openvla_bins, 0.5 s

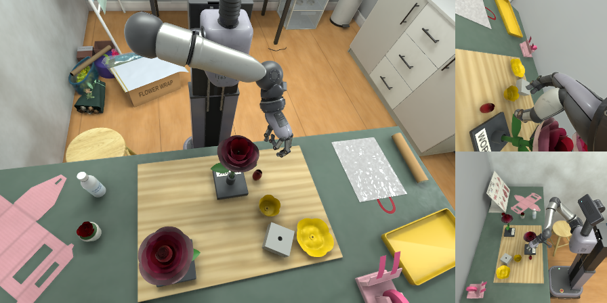R 135 -18 669, -20 62 76, 60 69 -40, 45, tips 13 10 104, 20 68 106, 5 69 105, -8 34 55. Base. Camera 1713, 10 -49 -86

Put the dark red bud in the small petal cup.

126 160 187 112 78 114 142 128 127 128 128 129 128 128 128 128 128 129 128 128 128 128
